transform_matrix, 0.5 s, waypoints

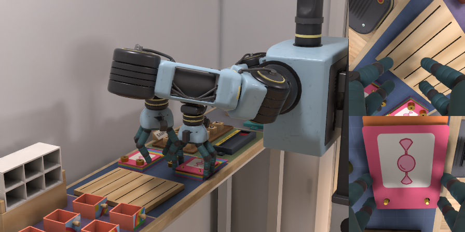R 379 -36 845, 0 0 -100, -100 0 0, 84, tips 19 -50 131, 19 50 131, -19 50 131, -19 -50 131. L 392 141 940, 5 -6 -100, 73 68 -1, 34, tips 19 25 131, 19 -25 131, -19 -25 131, -19 25 131. Base. Camera -336 1298 1455, 48 -83 -29, -87 -50 -1
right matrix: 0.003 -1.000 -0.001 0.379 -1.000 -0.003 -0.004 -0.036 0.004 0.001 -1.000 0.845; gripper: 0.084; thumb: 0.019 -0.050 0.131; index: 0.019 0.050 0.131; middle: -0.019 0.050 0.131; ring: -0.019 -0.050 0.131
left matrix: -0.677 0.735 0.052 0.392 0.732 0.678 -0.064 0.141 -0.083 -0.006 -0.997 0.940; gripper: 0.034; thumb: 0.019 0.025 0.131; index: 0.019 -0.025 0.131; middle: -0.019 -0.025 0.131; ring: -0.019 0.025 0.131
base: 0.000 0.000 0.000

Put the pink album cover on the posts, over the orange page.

right matrix: 0.004 -1.000 -0.004 0.379 -1.000 -0.004 0.004 -0.036 -0.004 0.004 -1.000 0.843; gripper: 0.098; thumb: 0.019 -0.057 0.131; index: 0.019 0.057 0.131; middle: -0.019 0.057 0.131; ring: -0.019 -0.058 0.131
left matrix: -0.677 0.735 0.052 0.391 0.732 0.678 -0.064 0.141 -0.082 -0.005 -0.997 0.939
